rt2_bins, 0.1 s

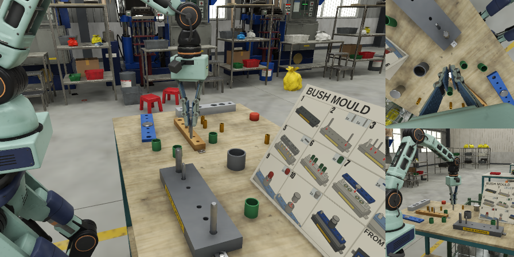R 523 -131 152, 1 0 -100, -87 50 0, 9. Base. Camera 289 -852 431, 29 88 -38, 95 -32 -1

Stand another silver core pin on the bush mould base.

0 122 111 132 128 128 128 255 128 128 128
